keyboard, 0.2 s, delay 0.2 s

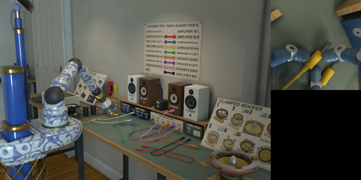R -177 632 2175, 48 80 36, 84 -30 -45, 23, tips 0 -19 132, 17 10 132, -17 10 132. Base. Camera 642, 0 20 98, 100 0 0

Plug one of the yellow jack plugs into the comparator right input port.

> d1 f2
